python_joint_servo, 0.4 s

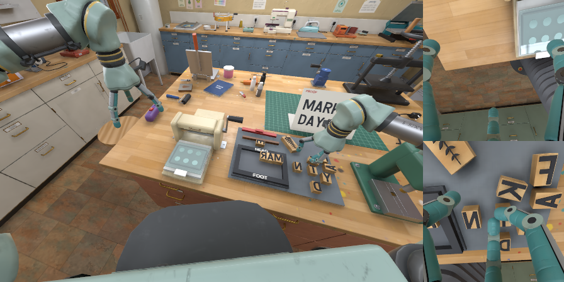R joints 77 78 -82 109 -128 104 -37, 401 -456 73, 0 -1 -100, -82 -58 0, 35, tips 0 -56 147, 9 5 146, -8 5 146. L joints 111 37 -96 88 -114 120 -80, 531 216 264, 0 0 -100, 0 -100 0, 142, tips 0 82 147, 71 -41 147, -71 -41 147. Torso joints 387. Base. Camera 104 -8 560, 66 -6 -75, -9 -100 0
right.servo_j([1.342, 1.364, -1.431, 1.898, -2.226, 1.821, -0.652])
right.gripper.move(0.035)
right.move_thumb(0.000, -0.056, 0.147)
right.move_index(0.009, 0.005, 0.146)
right.move_middle(-0.008, 0.005, 0.146)
left.servo_j([1.939, 0.645, -1.682, 1.532, -1.993, 2.087, -1.393])
left.gripper.move(0.142)
left.move_thumb(0.000, 0.082, 0.147)
left.move_index(0.071, -0.041, 0.147)
left.move_middle(-0.071, -0.041, 0.147)
torso.move(0.387)
base.move(0.000, 0.000, 0.000)

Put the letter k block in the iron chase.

right.servo_j([1.332, 1.430, -1.455, 1.772, -2.174, 1.755, -1.099])
right.move_thumb(0.000, -0.057, 0.147)
left.servo_j([1.938, 0.645, -1.683, 1.530, -1.993, 2.087, -1.395])
